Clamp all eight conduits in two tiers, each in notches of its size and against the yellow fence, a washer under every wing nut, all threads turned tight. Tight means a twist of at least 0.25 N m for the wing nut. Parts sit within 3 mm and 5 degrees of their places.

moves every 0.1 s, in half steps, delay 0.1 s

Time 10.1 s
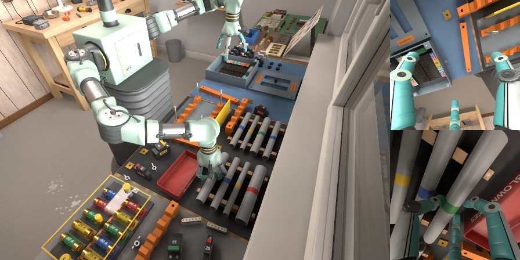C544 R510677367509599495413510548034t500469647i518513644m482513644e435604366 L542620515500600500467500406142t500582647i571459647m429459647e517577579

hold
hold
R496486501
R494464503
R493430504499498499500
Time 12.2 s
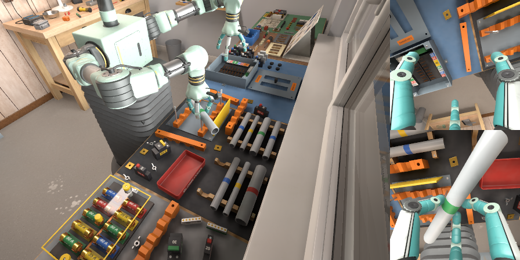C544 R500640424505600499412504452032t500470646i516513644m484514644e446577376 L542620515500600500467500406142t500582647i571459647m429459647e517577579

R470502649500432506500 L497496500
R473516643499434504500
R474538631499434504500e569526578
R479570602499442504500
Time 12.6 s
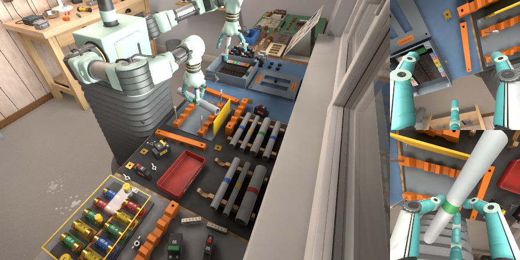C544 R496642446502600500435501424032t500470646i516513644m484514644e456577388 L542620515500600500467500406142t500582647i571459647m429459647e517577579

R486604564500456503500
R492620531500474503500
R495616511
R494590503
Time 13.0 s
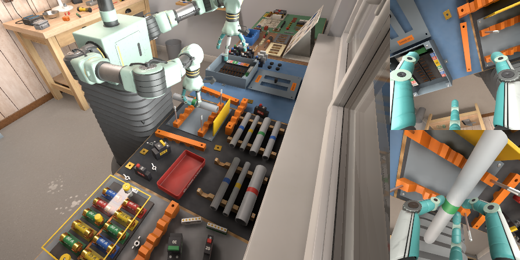C544 R494659455500600499451499413032t500470646i516513644m484514644e462588393 L542620515500600500467500406142t500582647i571459647m429459647e517577579

R494558500501498499500
R497530500
hold
hold
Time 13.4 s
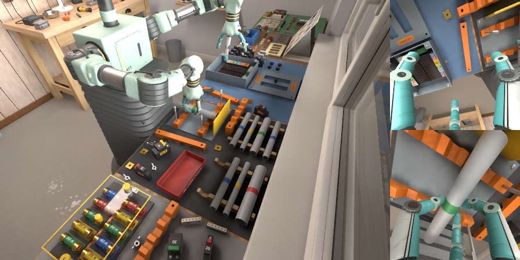C544 R494667455500600500452500412032t500470646i516513644m484514644e463593394 L542620515500600500467500406142t500582647i571459647m429459647e517577579

hold
hold
R500512494
R503528491
R505538489
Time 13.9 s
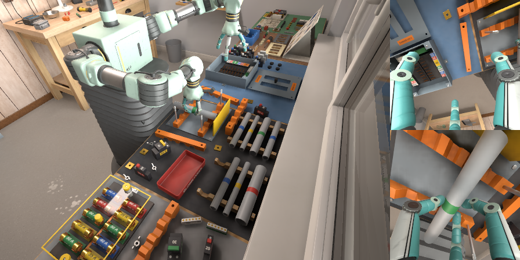C544 R494668454500600500452500412032t500470646i516513644m484514644e462594393 L542620515500600500467500406142t500582647i571459647m429459647e517577579

R507538490
R510526490
R511514491
R510504493
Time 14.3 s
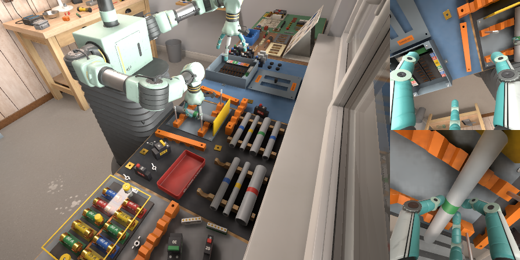C544 R496674453500600500452500412032t500470646i516513644m484514644e462598393 L542620515500600500467500406142t500582647i571459647m429459647e517577579

Ri495493497m505493497
Rt500508497i499496499m500496499
Rt500501499i508501501m492501501
Rt500496500i514504503m486504503
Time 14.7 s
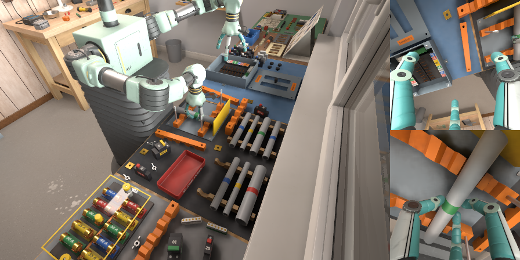C544 R497674452500600500452500412033t500469646i516514644m483514644e462598393 L542620515500600500467500406142t500582647i571459647m429459647e517577579

Rt500495500i515504502m486504502
Rt500495500i513504502m487504502
Rt500498500i505502500m495502500
Ri501500500m499500500
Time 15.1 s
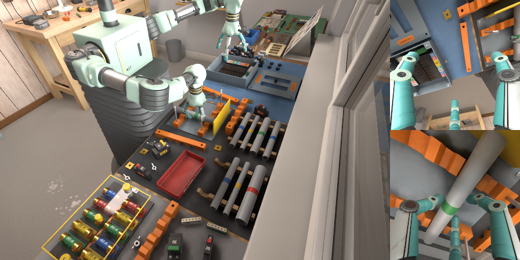C544 R497674452500600500452500412056t500464646i531518647m469518647e462598393 L542620515500600500467500406142t500582647i571459647m429459647e517577579

hold
hold
R497450500500504500500i499500500
R496404499500508500500t500507499i491495498m509495498
R498360493501518499500t500503500i497499500m503499500
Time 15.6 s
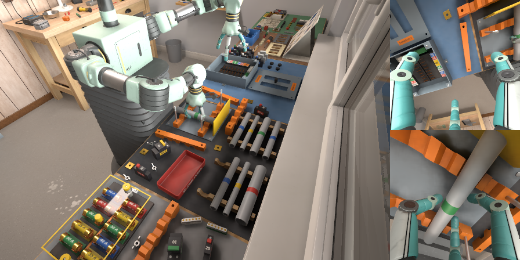C544 R497672452500600500451500413056t500464646i531518646m469518646e462595393 L542620515500600500467500406142t500582647i571459647m429459647e517577579

R500352480500528497500t500507498i491495497m509495497
R509372448501544496500t500516495i481489493m519489493
R518402412503558494500t500499501i502501501m498501501
R527440376503566494500
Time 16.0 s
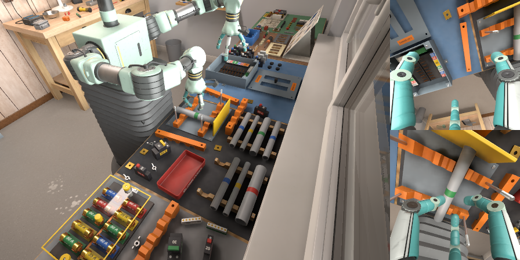C544 R498651448502600500438501422026t500477643i517510642m483510642e458582388 L542620515500600500467500406142t500582647i571459647m429459647e517577579

R533468357501566493500
R533486348501566493500
R535494345501564493500
R535496345501566493500
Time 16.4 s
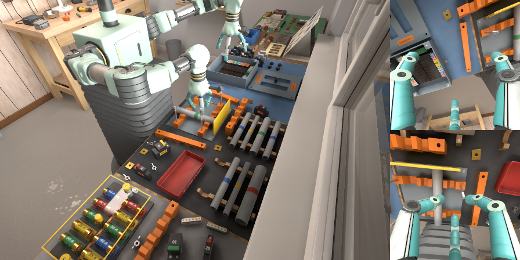C544 R503645427505600500415505448048t500468647i527516646m472516646e448581377 L542620515500600500467500406142t500582647i571459647m429459647e517577579

R535498345501566493500
R534498344501566493500e458520463
R534498344501566493500e467520471
R534498344501566493500e474522478
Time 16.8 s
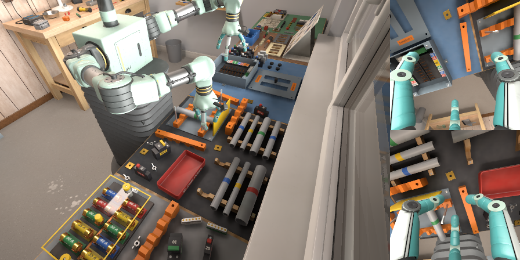C544 R510645404509600499402508480048t500468647i528516646m472516646e441583371 L542620515500600500467500406142t500582647i571459647m429459647e517577579

R535498345500566492500
R534500347500564492500
R534510349500562492500
R530534362501562493500
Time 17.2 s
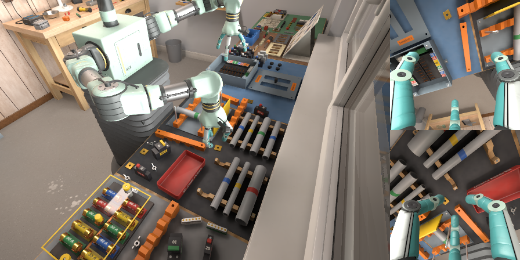C544 R516645380512599496402512515048t500468647i528516646m472516646e439586369 L542620515500600500467500406142t500582647i571459647m429459647e517577579

R525562385501560493500
R517590422500546494500
R511604457499532496500
R504586482
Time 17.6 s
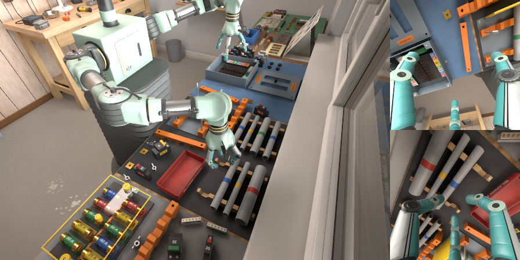C544 R520655363513599494411515543048t500468647i528516646m472516646e442594370 L542620515500600500467500406142t500582647i571459647m429459647e517577579

R500554494
hold
hold
hold
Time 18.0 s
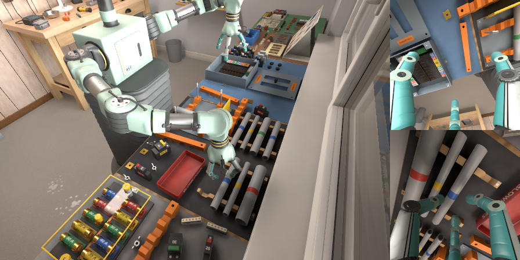C544 R521664361513599492413516547048t500468647i528516646m472516646e442598371 L542620515500600500467500406142t500582647i571459647m429459647e517577579

hold
R500528500
R503554497
R506574497
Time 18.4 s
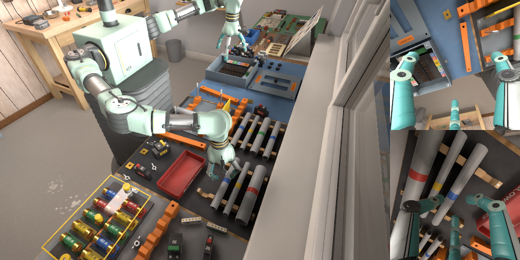C544 R521667361513599492413516547048t500468647i528516646m472516646e443600371 L542620515500600500467500406142t500582647i571459647m429459647e517577579

R506570497
R503548497
hold
hold
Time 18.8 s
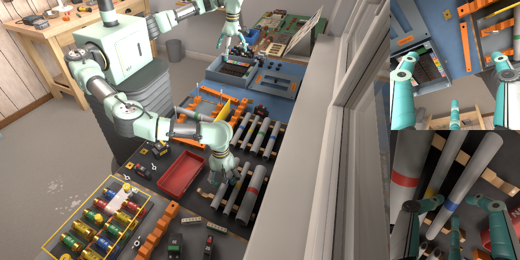C544 R522677360513599492413515547048t500468647i528516646m472516646e445606374 L542620515500600500467500406142t500582647i571459647m429459647e517577579

hold
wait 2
Rt500509500i493496500m507496500
Rt500512500i490494500m510494500
Rt500513500i490494500m510494500
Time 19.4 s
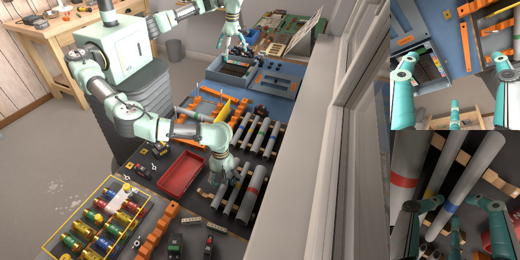C544 R522677360514599492413516547042t500472647i525515647m475515647e445606374 L542620515500600500467500406142t500582647i571459647m429459647e517577579

R496498501t500502499i493496500m507496500
Rt500505497i496497498m504497498
Rt500510495i492494495m508494495
Rt500514494i489493493m511493493
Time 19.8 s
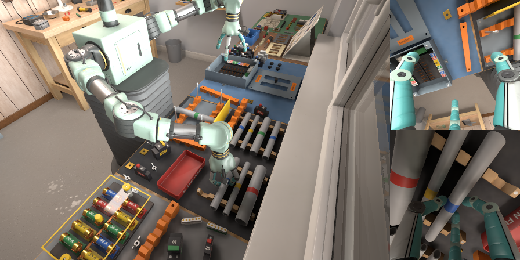C544 R522677360514599492413516547031t500473647i519512647m481512647e445606374 L542620515500600500467500406142t500582647i571459647m429459647e517577579

Ri491493494m509493494
Rt500515495i491492495m509493495
hold
hold
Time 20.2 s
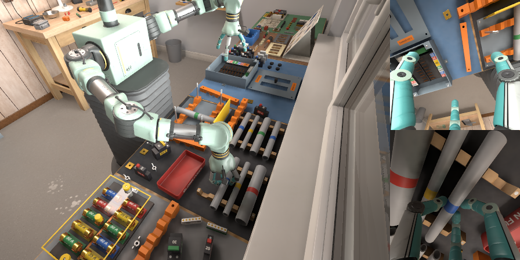C544 R522677360514599492413516547025t500475647i514511644m486511644e445606374 L542620515500600500467500406142t500582647i571459647m429459647e517577579

hold
R496486501
R492466503
R490432504501502499500
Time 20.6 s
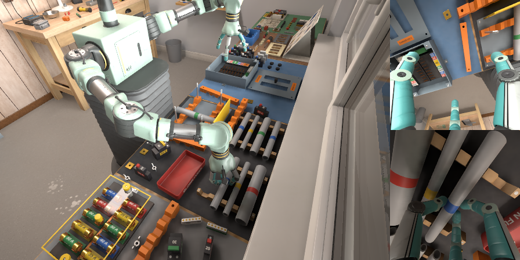C544 R522676360513599492413516547024t500475647i513512644m487512643e444605373 L542620515500600500467500406142t500582647i571459647m429459647e517577579

R490394504501506499500
R490364507503508500500
R489350509504512501500
R485356527506520503500
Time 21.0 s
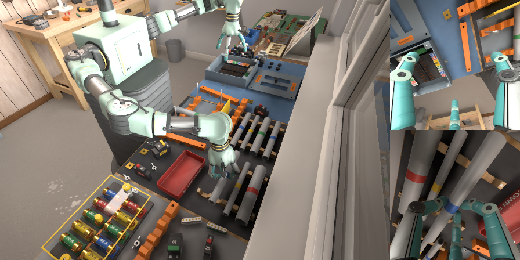C544 R521662361514599493415516550024t500475647i513512644m487512643e442595371 L542620515500600500467500406142t500582647i571459647m429459647e517577579

R477376553510536504500
R465408586513550504500
R455440613516562504500
R447468630517566505500
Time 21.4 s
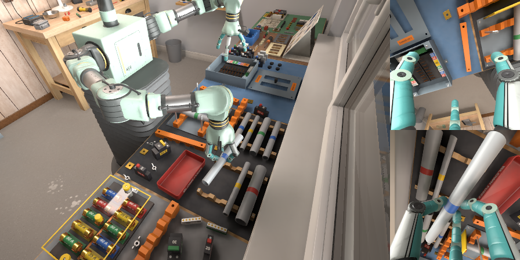C544 R518643369511599495425511565024t500475647i513512644m487512643e440585369 L542620515500600500467500406142t500582647i571459647m429459647e517577579

R445484638517568505500
R443494640519570507500
R442496641519570507500
R442496641519570507500e509538503
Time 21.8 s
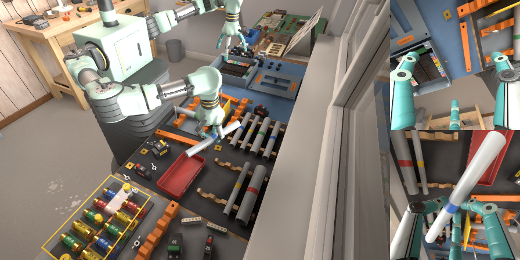C544 R510641390508600501453503588024t500475647i513512644m487512643e438586368 L542620515500600500467500406142t500582647i571459647m429459647e517577579

R442498641519570507500e517544508
R442498641519570507500
R442498641520570505500
R442500641518570504500
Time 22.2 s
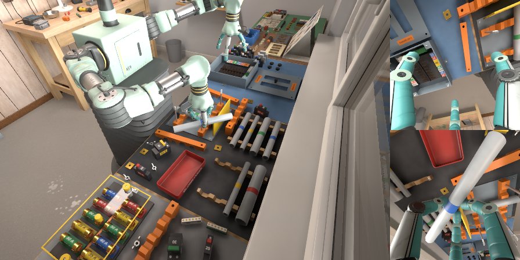C544 R501641412506600507488493599024t500475647i513512644m487512643e440593369 L542619515500600500467500406142t500582647i571459647m429459647e517577579

R443502640517568505500
R444514635517566505500
R449532625517566505500
R458564601517558505500
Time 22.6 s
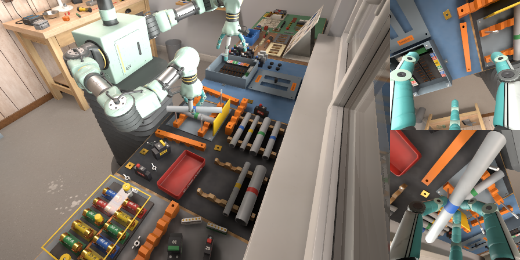C544 R493642434508599514523485596024t500475647i513512644m487512643e445602374 L542620515500600500467500406142t500582647i571459647m429459647e517577579

R473598566513544504500
R487616537509528503500
R496614518
R500590511
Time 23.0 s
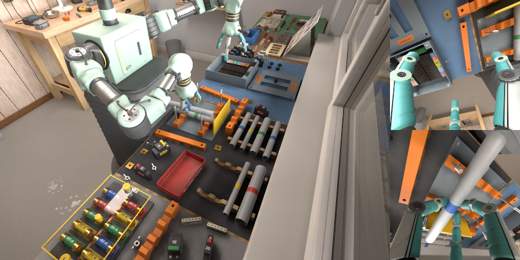C544 R489656445509598518545480587024t500475647i513512644m487512643e445617378 L542620515500600500467500406142t500582647i571459647m429459647e517577579

R499558507
R499530504
hold
hold
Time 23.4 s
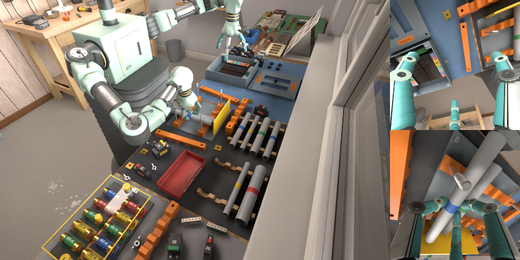C544 R489666446509598518547479586024t500475647i513512644m487512643e444623379 L542620515500600500467500406142t500582647i571459647m429459647e517577579

hold
hold
R501514499500502500500
R506530497
R510542496
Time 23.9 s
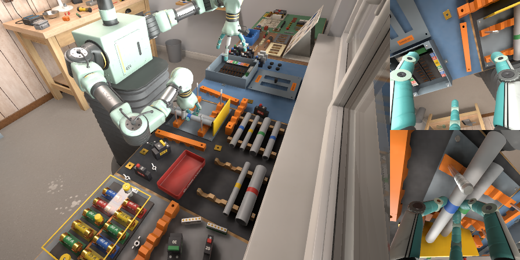C544 R489668446510598518547479586024t500475647i513512644m487512643e444624379 L542620515500600500467500406142t500582647i571459647m429459647e517577579

R511540494
R513528493
R511514491
R507504493
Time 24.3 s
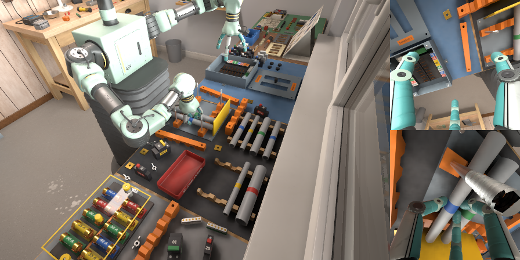C544 R492674445509598518547480586024t500475647i513512644m487512643e443627380 L542620515500600500467500406142t500582647i571459647m429459647e517577579

R504500496i494493497m505493497
Rt500509496i499496499m501496499
Rt500500498i507500501m493501501
Rt500495499i512503502m487504503
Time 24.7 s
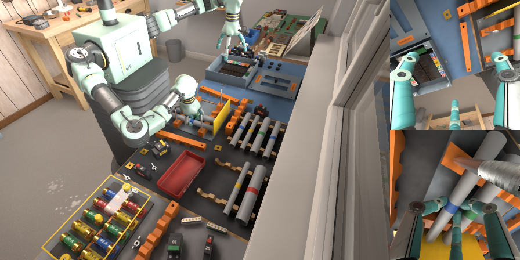C544 R492674445509598518547480586025t500475647i514512644m487512644e443627380 L542620515500600500467500406142t500582647i571459647m429459647e517577579

Rt500494499i513504502m486504503
Rt500495500i512503502m487503502
Ri506502501m495501501
Rt500500501i501500500
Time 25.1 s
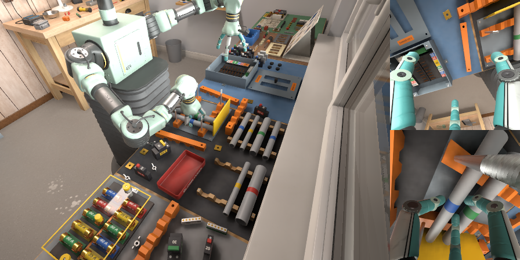C544 R493674445510598518547480586047t500469646i527516646m473516646e443627380 L542620515500600500467500406142t500582647i571459647m429459647e517577579

Ri499500500
hold
hold
Rm501500500
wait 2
R494454494500498500500t500503499i498499499m503498499
R491410489499494499500t500509497i491495497m509494497
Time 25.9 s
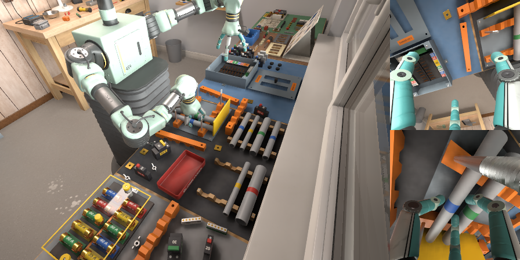C544 R493674445509598518547480586046t500469647i527516646m473516647e443626380 L542620515500600500467500406142t500582647i571459647m429459647e517577579

R493370487494486497500t500503499i497498499m503498499
R497360483490476496500t500507498i491495497m509495497
R508372463484462496500t500496502i503502502m496502502
R520392436479450493500
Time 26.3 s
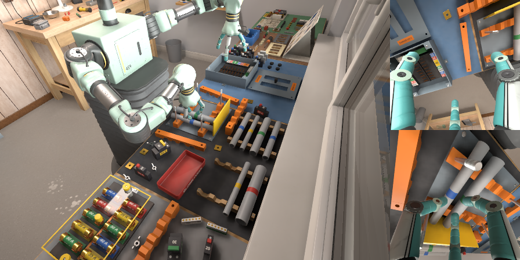C544 R492657442510598516540482590031t500476645i520512644m480511644e447611377 L542620515500600500467500406142t500582647i571459647m429459647e517577579

R535424406476444493500
R543454383474444492500t500498500
R550476370474444492500
R550490365474444492500
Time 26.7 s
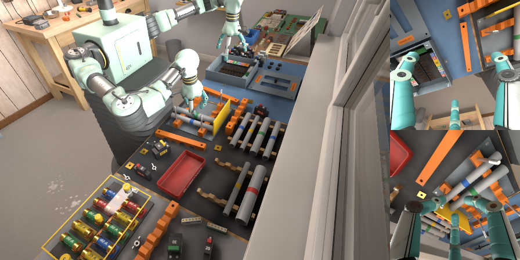C544 R498645429510599506513492599041t500471647i525514647m475514647e444597373 L542620515500600500467500406142t500582647i571459647m429459647e517577579

R551494363474442492500
R550496365473442493500
R550496365473440493500
R550498365472440492500
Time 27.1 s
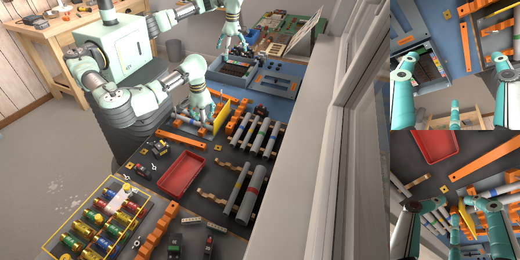C544 R506645408513599497482506598042t500471646i525515647m475514647e440590369 L542620515500600500467500406142t500582647i571459647m429459647e517577579

R551498363473440491500
R551498363473442491500
R551498363474442492500
R550500365474442492500
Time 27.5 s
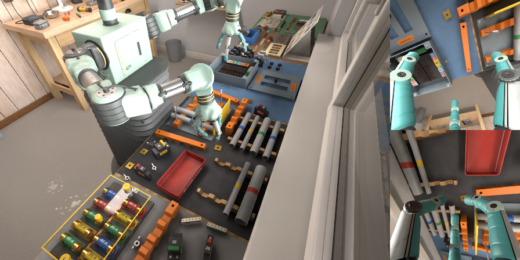C544 R515645387520597488454520586042t500471646i525515647m475514647e437587367 L542620515500600500467500406142t500582647i571459647m429459647e517577579

R550508365473442491500
R547520370473442491500
R538550392474446492500
R527582417477450492500
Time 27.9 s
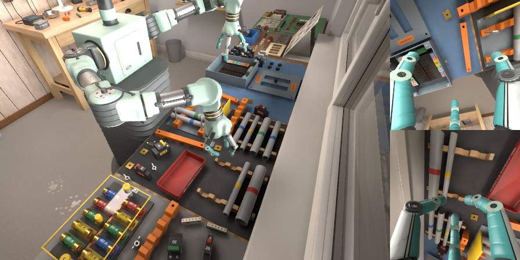C544 R523646366528594483431532565042t500471646i525515647m475514647e436590367 L542620515500600500467500406142t500582647i571459647m429459647e517577579

R519604449481462493500
R514608471487474496500
R508582489493486496500
R504550496496492499500
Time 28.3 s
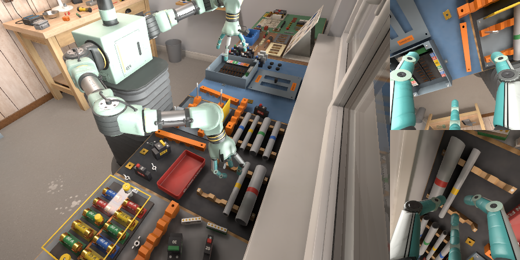C544 R527661357534592481421539547042t500471646i525515647m475514647e437600367 L542620515500600500467500406142t500582647i571459647m429459647e517577579

R500522500
hold
hold
hold
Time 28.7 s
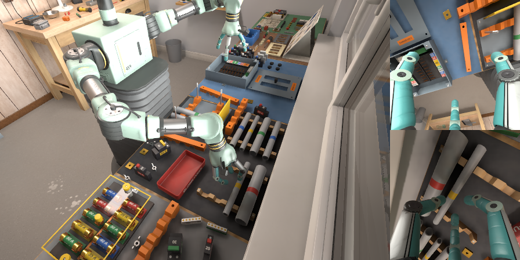C544 R528666357535591480420540544042t500471646i525515647m475514647e437602367 L542620515500600500467500406142t500582647i571459647m429459647e517577579

hold
R507524496
R515548490501500499500
R521566487
R521562487
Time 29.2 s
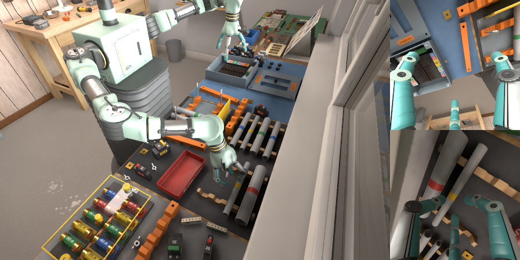C544 R529670356535591480420540544042t500471646i525515647m475514647e439605369 L542620515500600500467500406142t500582647i571459647m429459647e517577579

R514544491
hold
hold
hold
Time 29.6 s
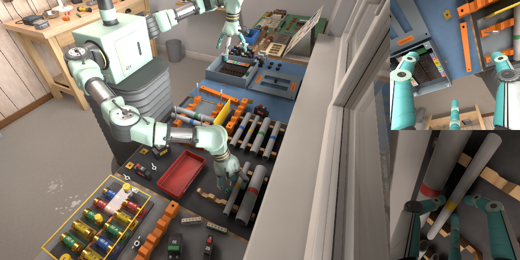C544 R532677355536591481420540544042t500471646i525515647m475514647e441609372 L542620515500600500467500406142t500582647i571459647m429459647e517577579

R497498500
hold
Rt500504500i497498500m504498500
Rt500512500i490494500m511494500
Ri490494500m511494500
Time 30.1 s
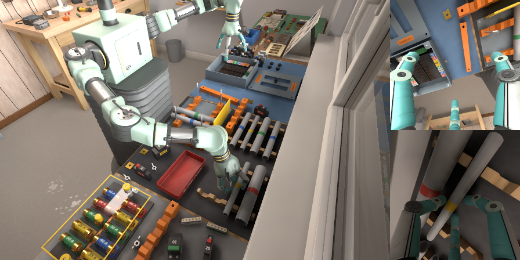C544 R532677355536591481420541544034t500475647i522513647m478512647e442609372 L542620515500600500467500406142t500582647i571459647m429459647e517577579

Rt500509500i489494500m511494500
Rt500503498i498498498m503498498
Rt500507495i495495495m506495494
Rt500512493i492493493m509492492
